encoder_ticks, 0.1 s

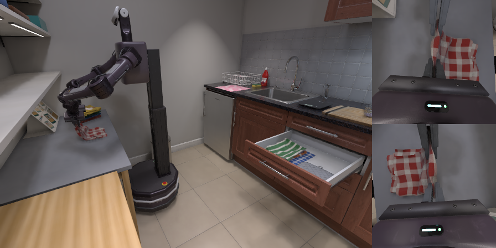R joints 56 37 -79 90 -54 -6 38, 478 -27 877, 5 52 -85, 100 3 8, 6. L joints 55 43 -79 94 -52 -5 38, 475 61 878, 8 -53 -85, -100 -3 -7, 7. Torso joints 813. Base. Camera 244 1408 1356, -37 -84 -39, -91 41 -2
2685,2469,1151,3073,1433,1977,2477,6,2672,2541,1154,3115,1457,1994,2484,7,813,0,0,2048

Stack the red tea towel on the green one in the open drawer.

2688,2493,1162,3139,1416,1951,2511,6,2673,2575,1166,3187,1446,1964,2517,8,813,0,0,2048
